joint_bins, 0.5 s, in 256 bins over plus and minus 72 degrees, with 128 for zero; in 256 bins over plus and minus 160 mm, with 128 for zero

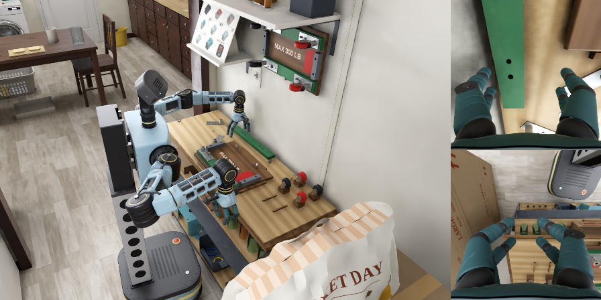R joints 82 127 -64 133 -73 100 90, 232 -450 162, 1 0 -100, -16 99 0, 33, tips 19 -25 131, 19 25 131, -19 25 131, -19 -25 131. L joints 84 35 -81 58 -97 92 -147, 602 278 47, 0 0 -100, -98 -17 0, 108, tips 19 62 131, 19 -62 131, -19 -61 131, -19 61 131. Torso joints 596. Base. Camera -127 -1345 1129, 31 77 -57, 93 -37 1

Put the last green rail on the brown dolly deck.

128 128 128 128 128 128 128 76 128 128 128 128 128 128 128 128 128 128 128 128 126 128 127 127 127 126 128 246 128 128 128 128 128 128 128 128 128 128 128 128 128 128 128 128
